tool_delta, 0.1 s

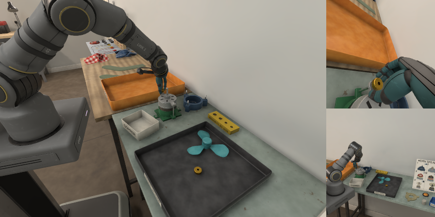R -18 362 714, -1 100 -2, 23 2 97, 30, tips 12 18 104, 18 62 106, 3 61 105. Camera 467, -2 55 83, 100 3 0

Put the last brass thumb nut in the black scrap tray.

R499500499499500554501t500500500i500500500m500500500
